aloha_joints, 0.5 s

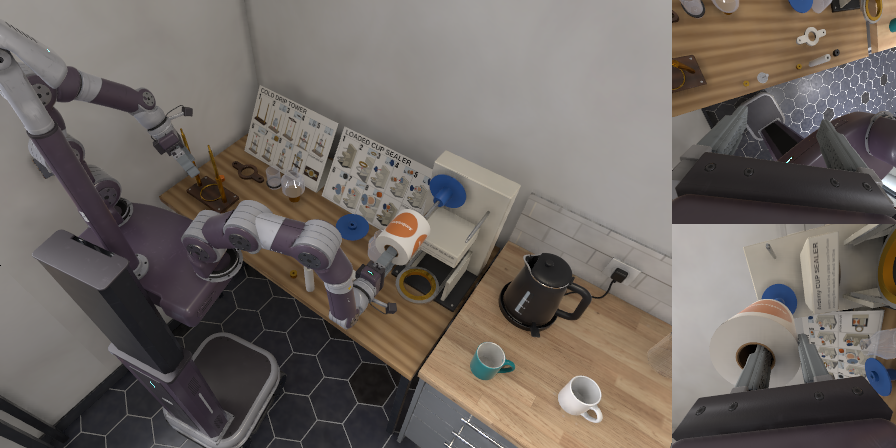R joints 84 54 22 97 -72 -90 -84, 314 -592 319, 98 -21 4, 4 0 -100, 38. L joints -12 -10 4 140 36 43 129, 280 44 438, 6 -43 -90, -62 -73 30, 94. Torso joints 917. Base. Camera -413 -777 1352, 57 28 -77, 44 -90 -1
[-0.216, -0.179, 0.065, 2.435, 0.636, 0.758, 2.251, 1.00, 1.472, 0.940, 0.388, 1.701, -1.262, -1.573, -1.458, 0.41, 0.917, 0.000, 0.000, 0.000]

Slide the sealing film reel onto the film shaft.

[-0.214, -0.180, 0.065, 2.437, 0.636, 0.758, 2.249, 1.00, 1.303, 1.034, 0.339, 1.550, -1.086, -1.525, -1.375, 0.26, 0.917, 0.000, 0.000, 0.000]
